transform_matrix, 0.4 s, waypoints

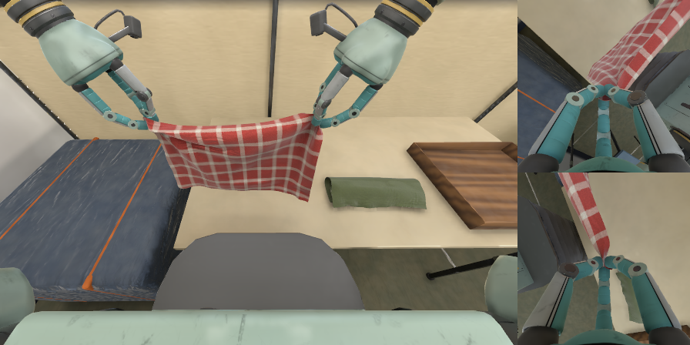R 400 -122 337, 0 37 -93, 64 -72 -28, 3, tips 0 -9 147, 8 5 147, -8 6 147. L 403 219 335, 0 -37 -93, -18 -91 37, 0, tips 0 7 147, 4 -3 148, -10 -6 147. Base. Head 0 50. Camera 102 0 528, 64 0 -77, 0 -100 0
right matrix: 0.770 0.638 0.005 0.400 0.592 -0.716 0.370 -0.122 0.240 -0.282 -0.929 0.337; gripper: 0.003; thumb: 0.000 -0.009 0.147; index: 0.008 0.005 0.147; middle: -0.008 0.006 0.147
left matrix: 0.984 -0.179 -0.001 0.403 -0.166 -0.914 -0.371 0.219 0.066 0.365 -0.929 0.335; gripper: 0.000; thumb: 0.000 0.007 0.147; index: 0.004 -0.003 0.148; middle: -0.010 -0.006 0.147
base: 0.000 0.000 0.000
head: -0.001 0.871

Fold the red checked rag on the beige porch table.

right matrix: 0.885 0.457 0.089 0.336 0.400 -0.844 0.358 -0.110 0.239 -0.281 -0.930 0.299; gripper: 0.000; thumb: 0.000 0.004 0.140; index: -0.008 -0.004 0.137; middle: 0.008 -0.005 0.137
left matrix: 0.920 -0.382 -0.087 0.418 -0.386 -0.849 -0.361 0.223 0.065 0.366 -0.928 0.297; gripper: 0.003; thumb: 0.000 -0.007 0.140; index: -0.012 0.007 0.137; middle: 0.007 0.004 0.137
